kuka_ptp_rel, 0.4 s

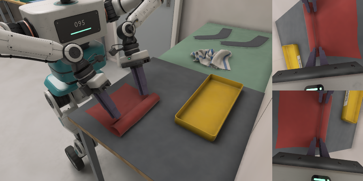R joints 123 37 -127 124 -106 48 -4, 474 -104 43, 45 20 -87, 88 8 47, 14. L joints 118 27 -118 124 71 -61 16, 459 65 43, 48 -11 -87, -88 -9 -47, 14. Torso joints 291. Base. Camera 863 -361 514, -57 54 -62, 70 71 -3

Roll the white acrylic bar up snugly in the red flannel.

R: PTP_REL {A1 0.63, A2 -2.22, A3 4.14, A4 -10.68, A5 23.81, A6 5.26, A7 -18.53}
R: GRIP(67.7)
L: PTP_REL {A1 0.36, A2 1.43, A3 4.22, A4 -9.48, A5 19.56, A6 -0.97, A7 -16.91}
L: GRIP(53.8)
